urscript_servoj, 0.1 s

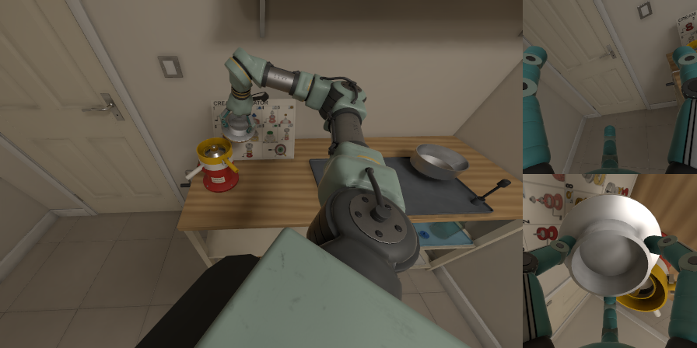R joints 96 71 -83 98 -143 107 53, 533 -509 272, 38 -24 -89, -41 82 -39, 85, tips 0 -50 147, 43 25 146, -44 26 147. L joints 65 60 -15 143 -133 79 -68, 440 184 518, 80 -59 -9, -59 -80 3, 142, tips 0 82 147, 71 -41 147, -71 -41 147. Torso joints 380. Base. Head -52 45. Camera 74 -66 617, 43 -55 -71, -79 -62 0
servoj([1.6747, 1.2390, -1.4429, 1.7186, -2.5023, 1.8697, 0.9191]) # right
rq_move(102) # right
set_thumb([0.000, -0.050, 0.147]) # right
set_index([0.043, 0.025, 0.146]) # right
set_middle([-0.044, 0.026, 0.147]) # right
servoj([1.1320, 1.0386, -0.2561, 2.5026, -2.3164, 1.3762, -1.1901]) # left
rq_move(0) # left
set_thumb([0.000, 0.082, 0.147]) # left
set_index([0.071, -0.041, 0.147]) # left
set_middle([-0.071, -0.041, 0.147]) # left
set_torso([0.380])
set_base([0.000, 0.000, 0.0000])
set_head([-0.9061, 0.7870])

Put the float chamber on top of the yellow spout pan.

servoj([1.7863, 1.0117, -1.5010, 1.4405, -2.3878, 2.0709, 0.6528]) # right
rq_move(129) # right
set_thumb([0.000, -0.028, 0.143]) # right
set_index([0.013, 0.010, 0.138]) # right
set_middle([-0.014, 0.009, 0.139]) # right
servoj([1.1303, 1.0399, -0.2535, 2.5033, -2.3142, 1.3750, -1.1900]) # left
set_base([0.000, 0.000, 0.0002])
set_head([-0.9045, 0.7869])
